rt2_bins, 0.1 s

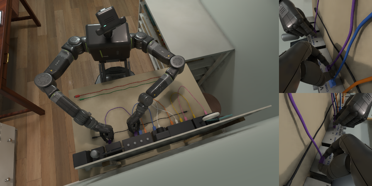R 717 -65 37, 77 11 -63, -14 99 1, 5, tips 18 33 124, 15 62 125, 6 45 63, -10 43 56, -22 42 50. L 685 101 35, 77 11 -63, -14 99 0, 5, tips 22 -32 124, 16 -60 125, 6 -44 70, -10 -40 62, -22 -39 56. Base. Camera 863 46 997, -42 12 -90, 15 99 6

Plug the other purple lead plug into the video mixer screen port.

0 128 128 128 128 128 128 255 128 128 128 128 128 128 128 128 128 128 128 128 128 128 128 128 128 128 128 127 124 255 128 128 128 128 128 128 128 128 128 128 128 128 128 128 128 128 128 128
